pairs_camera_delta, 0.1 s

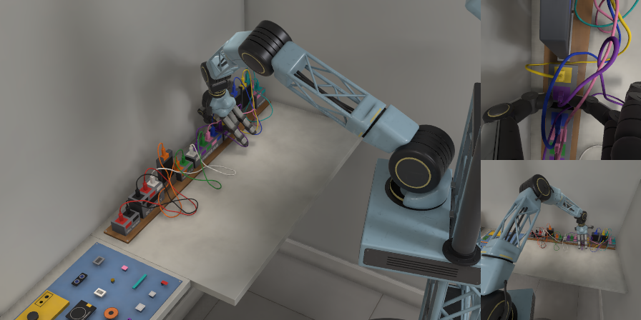R -75 -121 2474, 2 64 77, 86 38 -34, 25, tips 0 -25 158, 30 123 159, 0 23 160, -30 123 158. Base. Camera 2290, -2 -79 -61

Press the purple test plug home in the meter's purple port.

position x=-2 y=+2 z=-7 rotation rx=+1.2 ry=-1.7 rz=+0.5 grip=+5 thumb thumb_x=+0 thumb_y=-2 thumb_z=+0 index index_x=+0 index_y=+3 index_z=-3 middle middle_x=+0 middle_y=+2 middle_z=+0 ring ring_x=+0 ring_y=+1 ring_z=-1 | base forward=+0 left=+0 turn_left=+0.0
